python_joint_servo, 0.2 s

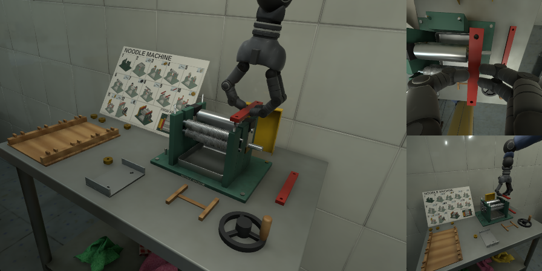R joints 87 72 -108 99 -68 -2 -125, 658 -597 994, 2 5 -100, -49 -87 -5, 15, tips 0 -21 158, 15 17 159, -15 17 159. Torso joints 919. Camera 60 -482 1193, 91 -1 -42, 3 -100 8
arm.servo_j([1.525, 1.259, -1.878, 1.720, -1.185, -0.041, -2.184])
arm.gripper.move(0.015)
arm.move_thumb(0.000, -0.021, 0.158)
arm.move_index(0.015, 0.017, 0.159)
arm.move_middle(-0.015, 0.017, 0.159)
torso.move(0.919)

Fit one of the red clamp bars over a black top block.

arm.servo_j([1.512, 1.254, -1.883, 1.713, -1.168, -0.045, -2.194])
arm.gripper.move(0.000)
arm.move_thumb(0.000, -0.004, 0.149)
arm.move_index(0.015, 0.005, 0.152)
arm.move_middle(-0.015, 0.003, 0.152)
torso.move(0.925)
